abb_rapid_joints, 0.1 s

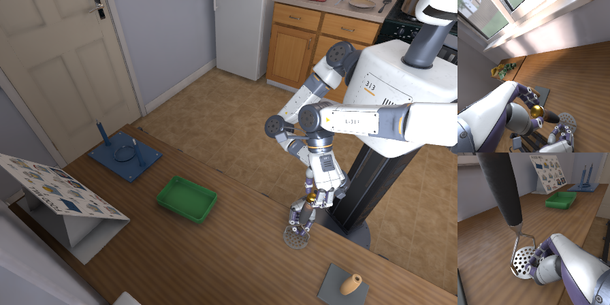R joints 37 9 -93 105 -17 -94 145, 421 112 13, 42 54 -73, 79 -61 0, 0, tips 20 37 123, 17 53 122, 6 44 72, -10 41 64, -22 39 58. L joints 126 15 -122 114 106 -95 163, 440 120 255, 0 0 -100, -20 -98 0, 25, tips 17 -26 124, 25 -67 126, 5 -66 125, -10 -42 56, -22 -42 51. Torso joints 672. Base. Camera 829 372 854, -31 -61 -73, -89 45 0
T_ROB_R: MoveAbsJ [37.3,8.8,-92.9,105.4,-17.4,-93.6,145.3], vmax, fine, tool0;
T_ROB_R: g_MoveTo 0.0;
T_ROB_R: Set_thumb [19.8,37.2,122.5];
T_ROB_R: Set_index [17.3,53.4,121.9];
T_ROB_R: Set_middle [6.5,43.6,72.3];
T_ROB_R: Set_ring [-9.6,40.8,64.1];
T_ROB_R: Set_little [-21.5,38.9,58.0];
T_ROB_L: MoveAbsJ [126.3,14.9,-121.8,113.7,105.6,-95.2,162.5], vmax, fine, tool0;
T_ROB_L: g_MoveTo 25.3;
T_ROB_L: Set_thumb [16.5,-26.2,124.3];
T_ROB_L: Set_index [24.5,-66.7,125.7];
T_ROB_L: Set_middle [4.8,-66.2,124.8];
T_ROB_L: Set_ring [-9.8,-42.5,56.0];
T_ROB_L: Set_little [-21.9,-41.6,51.1];
Set_torso [671.6];
Set_base [0.0,0.0,0.0];

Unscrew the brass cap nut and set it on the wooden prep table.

T_ROB_R: MoveAbsJ [37.0,8.6,-93.2,103.9,-17.0,-92.9,145.5], vmax, fine, tool0;
T_ROB_R: g_MoveTo 9.2;
T_ROB_R: Set_thumb [15.2,30.5,124.4];
T_ROB_R: Set_index [15.2,63.2,125.0];
T_ROB_R: Set_middle [6.5,43.7,71.8];
T_ROB_R: Set_ring [-9.7,40.8,63.5];
T_ROB_R: Set_little [-21.3,38.8,57.9];
T_ROB_L: MoveAbsJ [128.2,19.4,-121.6,122.6,92.9,-89.1,147.5], vmax, fine, tool0;
T_ROB_L: g_MoveTo 35.6;
T_ROB_L: Set_thumb [15.5,-22.2,124.3];
T_ROB_L: Set_index [23.5,-71.7,125.7];
T_ROB_L: Set_middle [5.8,-71.2,124.8];
T_ROB_L: Set_ring [-9.8,-41.5,60.0];
T_ROB_L: Set_little [-21.8,-40.6,54.1];
